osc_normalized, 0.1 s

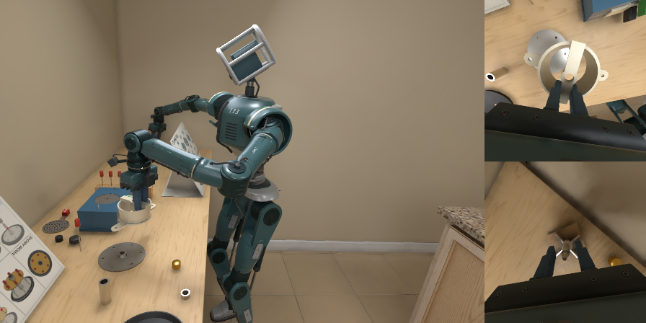R 285 -822 72, 13 -22 -97, -86 -50 0, 38. L 501 234 163, 0 0 -100, -76 -66 0, 17. Base. Camera 583 1051 606, -44 -84 -33, -90 43 8

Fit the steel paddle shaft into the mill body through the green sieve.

[0.000, 0.000, 0.000, 0.000, 0.000, 0.000, 1.00, 0.000, 0.000, 0.000, 0.000, 0.000, 0.000, 0.99, 0.000, 0.000, 0.000]
